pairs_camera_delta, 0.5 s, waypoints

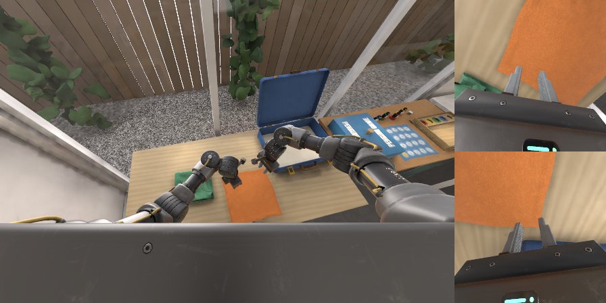R 199 97 846, -6 53 85, -53 -73 42, 32. L 31 161 802, 11 47 87, 53 71 -46, 32. Base. Head 0 58. Camera 840, 0 -53 -85

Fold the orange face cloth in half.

R: position x=+8 y=+0 z=+11 rotation rx=-0.5 ry=+13.0 rz=+14.5 | L: position x=-43 y=-23 z=+26 rotation rx=-2.1 ry=+4.1 rz=+19.7 | base forward=+0 left=+0 turn_left=+0.0
